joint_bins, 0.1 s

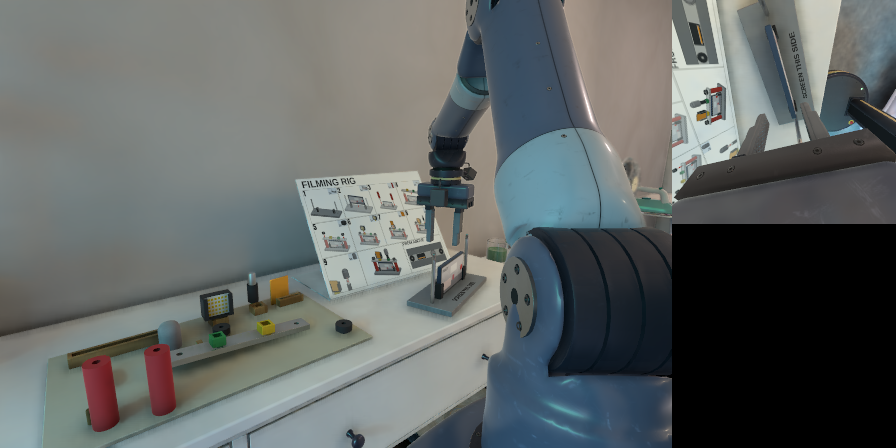R joints 40 41 71 0 67 33, 461 -334 1057, 1 -1 -100, -95 -30 -1, 48. Torso joints 585. Base. Camera -45 331 1263, 79 -58 -21, -59 -80 -1

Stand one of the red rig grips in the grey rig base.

120 120 139 128 125 133 111 128 128 128 128
